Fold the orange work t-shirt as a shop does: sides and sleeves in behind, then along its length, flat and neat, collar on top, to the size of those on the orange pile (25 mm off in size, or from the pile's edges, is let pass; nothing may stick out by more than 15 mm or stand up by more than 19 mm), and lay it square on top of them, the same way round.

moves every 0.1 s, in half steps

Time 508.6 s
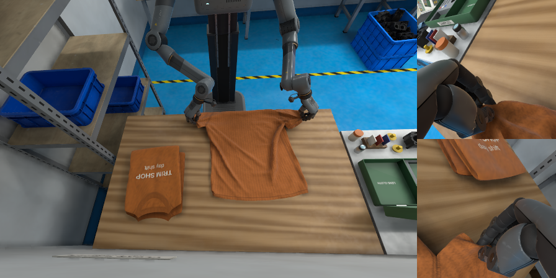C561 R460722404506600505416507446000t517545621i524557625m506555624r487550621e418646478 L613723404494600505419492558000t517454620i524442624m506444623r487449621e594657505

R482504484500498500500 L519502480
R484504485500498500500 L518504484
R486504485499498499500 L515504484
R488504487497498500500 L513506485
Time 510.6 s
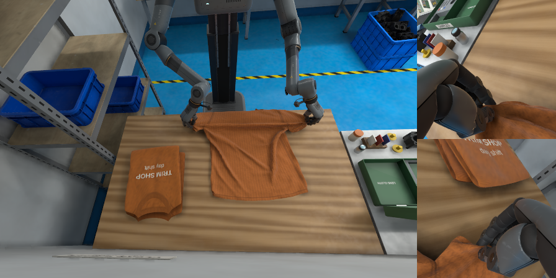C561 R455724399506600504417507444000t517545621i524557625m506555624r487550621e418645477 L618724398494600505419492558000t517454620i524442624m506444623r487449621e594655499

R502500485499504501500 L501500486496500496500
R504500480497506503500 L501500480495498494500
R505502479498506504500 L502502476496498493500
R502504476498506504500 L502504476496498493500
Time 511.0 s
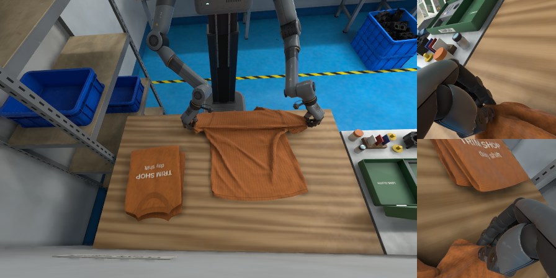C561 R456724395504600503415505447000t517545621i524557625m506555624r487550621e421645475 L619724394498600502418497558000t517454620i524442624m506444623r487449621e592655496

R504506475498508504500 L501504475496498493500
R502508476498508504500 L501506475495496491500
R504506478496508504500 L501506475493496493500
R504508478496508504500 L501508475493496493500
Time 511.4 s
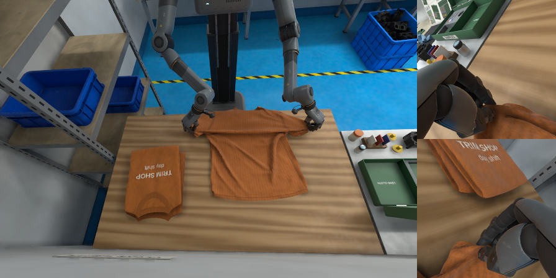C561 R456726390501600501412502452000t517545621i524557625m506555624r487550621e429645471 L619726388503600498417504555000t517454620i524442624m506444623r487449621e589654490

R505510479497508506500 L501508475495494491500
R504512480498510504500 L501510477495494491500
R502514482498510504500 L500514479496494493500
R502516485498508504500 L499516482496494493500
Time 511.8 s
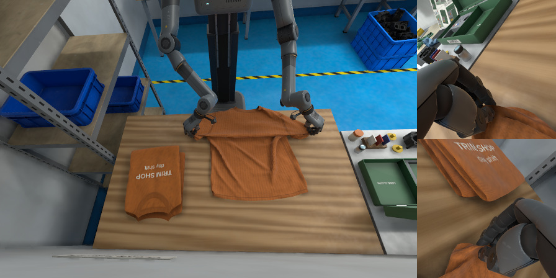C561 R457728386498600500409498458000t517545621i524557625m506555624r487550621e438645467 L620728384509599495415510552000t517454620i524442624m506444623r487449621e585653483

R503516489498508504500 L501516483495494494500
R502514490497506503500 L499516487496496496500
R500512492497504503500t506531481i498476488 L500512489499496496500
R495506494t504522489i499482492m500492496r500502500 L503506492t504480490i499517493m500507497r500497500
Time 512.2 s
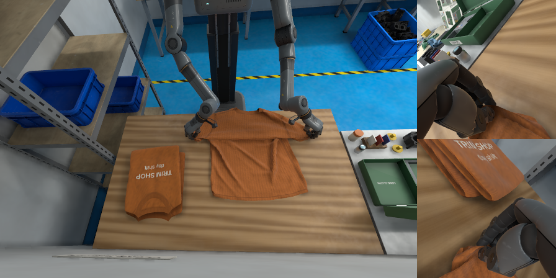C561 R457732383496600498407495463000t517545621i524557625m506555624r487550621e446645466 L620731380513599493414515548000t517454620i524442624m506444623r487449621e580650476

R493500495500502500500t501503498i500495497m500500499r499507500 L506500495t501498499i500506498m500500499r499493500
Rt500489502i500503499m500505500r499508500 Lt500512503i500498500m500495501r499491500e516494499
Rt500487503i500505500m500506500r499509500 Lt500514503i500497500m500495501e527490500
Rt500487503m500505501 Lt500514503i500496500m500495501e527488500
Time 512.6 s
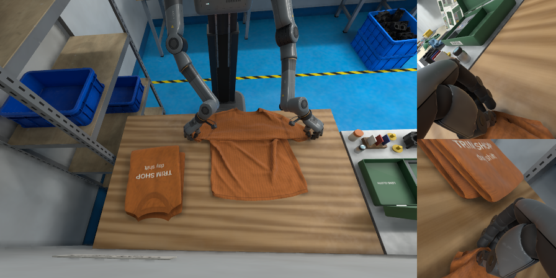C561 R456732382496600499407495464006t517537622i525559624m506559624r486558621e446644465 L621731379514599493413516548005t517463622i525441624m506440624r486440621e583648475

Rt500494502 Lt500507502m500498501e526488498
Rt500499500m500500501 L497502500t500501500e526486495
Rm500499500 L499502501i500500501m500501500e524482494
Ri500499500 Le523480493
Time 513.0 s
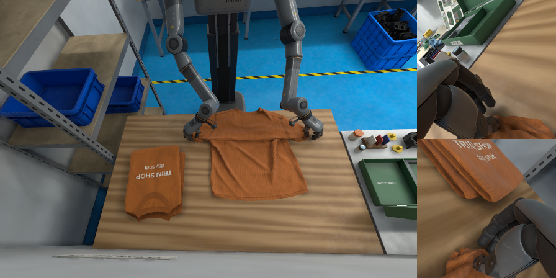C561 R456732382495600499407495464013t517532624i525562625m506561625r486561621e446645465 L621731379514599492413516547013t517468623i525438624m506438625r486439621e588645474

Rt500501500 L500500503t500499500i500501500e522478491
Le520478490
Le518476487
L500500500e515474484
